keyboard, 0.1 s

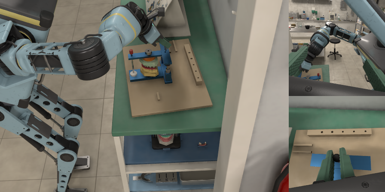R 30 831 1116, 61 77 22, 34 0 -94, 12. L -181 541 1382, -12 7 -99, -97 18 13, 110. Camera 990, -4 70 71, 100 6 0

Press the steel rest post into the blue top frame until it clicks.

R> x12
